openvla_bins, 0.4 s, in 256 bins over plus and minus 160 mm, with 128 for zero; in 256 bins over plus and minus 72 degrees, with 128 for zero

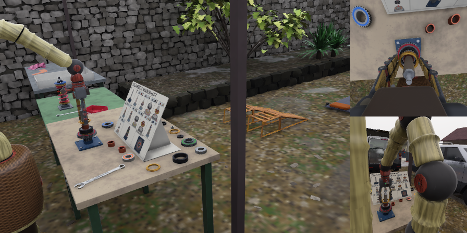R -488 10 1560, 6 94 34, 45 28 -85, 63. Base. Camera 670, -7 -93 -35

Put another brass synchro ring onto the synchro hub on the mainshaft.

130 149 136 128 128 128 105 128 128 128
